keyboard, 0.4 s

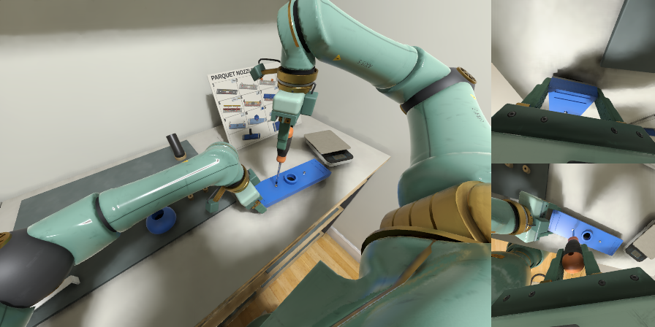R 93 232 322, 1 100 0, 43 -1 90, 31. L 27 421 283, 38 90 20, -47 0 88, 79. Base. Head -37 44. Camera 448, 0 70 72, 100 0 0

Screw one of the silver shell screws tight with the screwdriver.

R> f6 s1 q10 x9 L> x10
